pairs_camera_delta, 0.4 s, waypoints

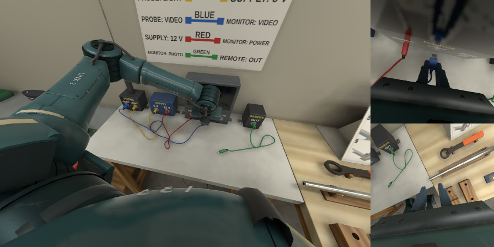R 393 73 220, 15 44 89, 90 32 -30, 29. L 92 -9 573, 10 33 94, 98 15 -16, 17. Base. Head 26 46. Camera 1298, 0 -70 -72

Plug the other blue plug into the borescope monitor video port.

R: rotation rx=+0.0 ry=+0.2 rz=-0.1 | L: position x=+2 y=-2 z=+3 grip=-17 | base forward=+0 left=+0 turn_left=+0.0
